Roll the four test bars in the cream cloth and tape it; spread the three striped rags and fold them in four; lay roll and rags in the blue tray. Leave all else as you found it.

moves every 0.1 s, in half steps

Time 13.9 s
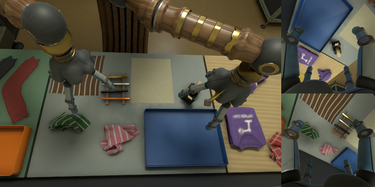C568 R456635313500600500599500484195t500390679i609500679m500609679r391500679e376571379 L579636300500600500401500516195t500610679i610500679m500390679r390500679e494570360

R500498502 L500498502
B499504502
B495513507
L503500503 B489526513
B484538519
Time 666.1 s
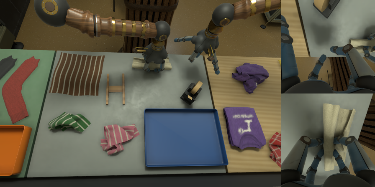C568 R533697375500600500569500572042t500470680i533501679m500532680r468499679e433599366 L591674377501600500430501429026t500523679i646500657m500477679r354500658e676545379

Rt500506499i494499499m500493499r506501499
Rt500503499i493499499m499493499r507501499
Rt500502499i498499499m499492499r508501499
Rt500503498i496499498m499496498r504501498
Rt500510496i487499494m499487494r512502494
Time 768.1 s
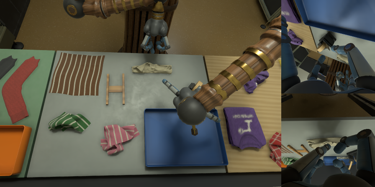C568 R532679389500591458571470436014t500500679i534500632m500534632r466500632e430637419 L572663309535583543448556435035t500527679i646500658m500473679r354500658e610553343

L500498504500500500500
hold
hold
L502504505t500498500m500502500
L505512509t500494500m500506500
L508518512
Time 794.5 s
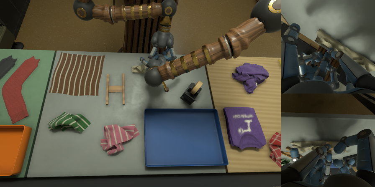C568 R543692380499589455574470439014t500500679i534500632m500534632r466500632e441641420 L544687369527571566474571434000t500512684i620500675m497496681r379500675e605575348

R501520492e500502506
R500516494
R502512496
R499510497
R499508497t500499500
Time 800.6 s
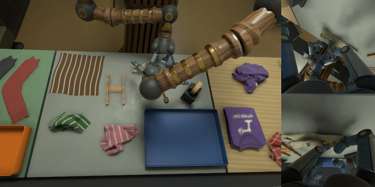C568 R543691370499589455574470439014t500500678i534500632m500534632r466500632e443642420 L538668348526571566474571434014t500517679i646500657m500483679r356500659e598564344

R501504503
Rt500499501
Rt500499501
Rt500498502
Rt500497502
hold
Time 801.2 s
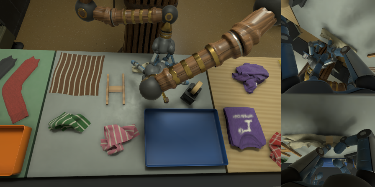C568 R544691370499589455574470439012t500502678i534500632m500534632r466500632e443642420 L538668348527571566474571434014t500517679i646500657m500483679r356500659e598564344

hold
R499494497
R500488494t500496502
R500492489t500496502
R500496489t500499500
R502500490t500501499
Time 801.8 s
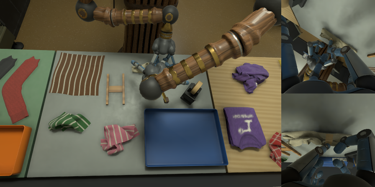C568 R543690368499589455574470439017t500498680i534500632m500534632r466500632e443642420 L538668348527571566474571434014t500517679i646500657m500483679r356500659e598564344

R501502492t500502499
R500504496
R500506500e500500506
R499508502
R499508502
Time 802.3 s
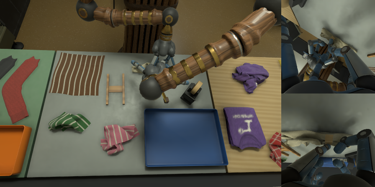C568 R544691366499589455574470439015t500500679i534500632m500534632r466500632e444642420 L538668348526571566474571434014t500517679i646500657m500483679r356500659e598564344

hold
hold
hold
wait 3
R502494501
R502488501
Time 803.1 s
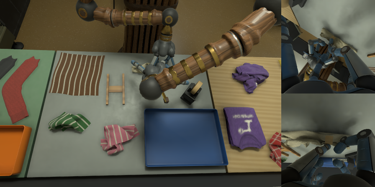C568 R544692366499589455574470439015t500500679i534500632m500534632r466500632e444642420 L538668348526571566474571434014t500517679i646500657m500483679r356500659e598564344

R501484503
R499484502
R499486497
R500488494
R500492494
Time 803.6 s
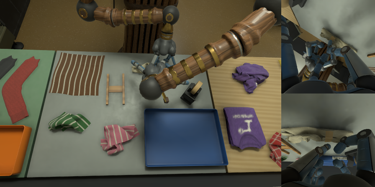C568 R544688365499589455574470439015t500500679i534500632m500534632r466500632e444642420 L538668348527571566474571434014t500517679i646500657m500483679r356500659e598564344

R501494492
hold
R500498500
hold
hold
R499506497
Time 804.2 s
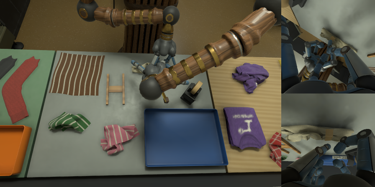C568 R544687364499589455574470439015t500500679i534500632m500534632r466500632e445642420 L538668348526571566474571434014t500517679i646500657m500483679r356500659e598564344

R498512495
R498514495
R498516495
R499516497
R500516500
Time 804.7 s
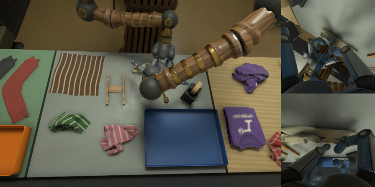C568 R543691362499589455574470439015t500500679i534500632m500534632r466500632e444642420 L538668348526571566474571434014t500517679i646500657m500483679r356500659e598564344

R501516503
R501512503
R499506502
hold
hold
hold
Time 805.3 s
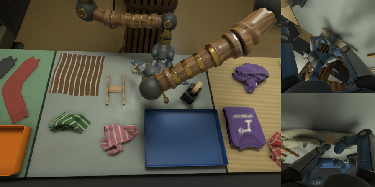C568 R543694362499589455574470439015t500500679i534500632m500534632r466500632e443642419 L538668348526571566474571434014t500517679i646500657m500483679r356500659e598564344

R501492503 L503494497
R501486503 L507490494
R501480503 L508486490
R500474504e504502506 L511482489499500502500e505486498
R495468511502496501500e497500503 L519476486495502507500e523474497
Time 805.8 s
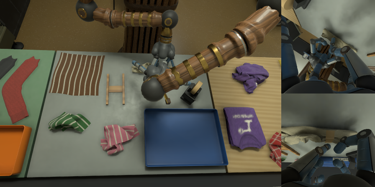C568 R543690362499589455574470439015t500500679i534500632m500534632r466500632e444642420 L540665346526571566474571434014t500517679i646500657m500483679r356500659e600562344

R490464520503494499500 L524470484490506513500
R483458530504492500500 L531464483489506515500
R478456538504492500500 L535462484490506513500
R472458536504492500500 L536464487492506514500
R467460527504494500500 L534468490492504514500e555468508
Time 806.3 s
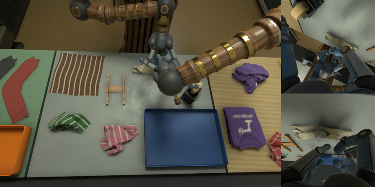C568 R538679370503591458578471444015t500500679i534500632m500534632r466500632e436639417 L548657341520579557462560430014t500517679i646500657m500483679r356500659e615553344

R462464519509496499500 L534474497488506514500
R454468511512500496500 L533478503484508517500
R447472508513500495500e448484511 L533480509483506519500
R437474506511500494500e439476516 L533480509484506517500
R431474504510500496500e432470517 L532482511485506515500
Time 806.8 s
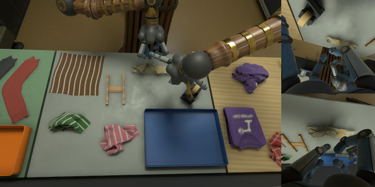C568 R527672373508593465578473443015t500500679i534500632m500534632r466500632e422633419 L556652340511588546450545426014t500517679i646500657m500483679r356500659e634544350

R427476504510500496500e429464520 L531484513485506515500
R426476502510500496500e429464525 L529486514484506517500
R428476502512500496500 L527488513484506517500
R435476501513500495500 L526490515484506517500e563486537
R442476500513500495500 L523494518482508518500
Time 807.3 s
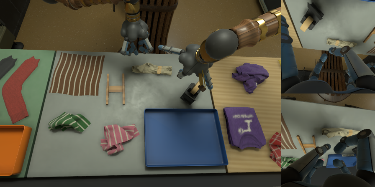C568 R506665374513596476576475441015t500500679i534500632m500534632r466500632e403623426 L564648343498595530439523424014t500517679i646500657m500483679r356500659e653539359

R445472497512504496500 L516500524479508515500
R451468493513506499500 L513502527476508510500
R453470487515508500500e489484506 L511506535475508509500
R457470484515510500500e480472490 L510508539473508508500
R465474485512508498500e471460471 L509508536475506507500
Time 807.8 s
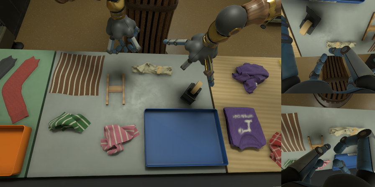C568 R493657372514598487572481433015t500500679i534500632m500534632r466500632e395617429 L567650350490599508432499427014t500517679i646500657m500483679r356500659e666536369

R476482490509506499500e470460464 L506506528482504506500
R487490495e483472473 L502502516490502504500
R496496498 L500500506
hold
hold
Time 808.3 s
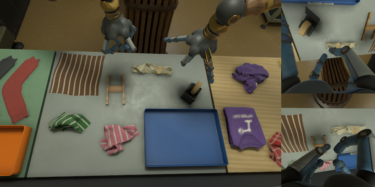C568 R489654370515599491570483431015t500500679i534500632m500534632r466500632e391611425 L568651353486599499430490429014t500517679i646500657m500483679r356500659e670537372

Lt500501500
Lt500514505i495500504m500487505r502500502
Lt500544510i484500512m500457509r514500510
Lt500568506i472500517m500432506r526500516
Lt500573495i470500516m500431498r524500514
Lt500546491i479500510m500446491r516500507
